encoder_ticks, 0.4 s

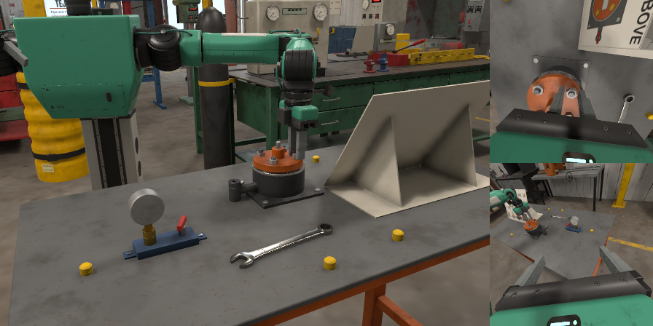R joints 68 48 -39 141 -103 73 34, 444 -81 336, 47 70 -53, 82 -58 -4, 110. L joints 48 87 -49 102 -92 89 119, 471 581 106, 0 -1 -100, 96 27 0, 27. Torso joints 654. Base. Camera 1394 374 426, -94 8 -35, 9 100 -2
2819,2592,1605,3652,875,2876,2430,110,2592,3043,1493,3205,1005,3059,3405,27,654,0,0,2048

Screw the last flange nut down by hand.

2819,2592,1605,3652,875,2876,2430,110,2587,3045,1496,3207,1004,3056,3584,13,654,0,0,2048
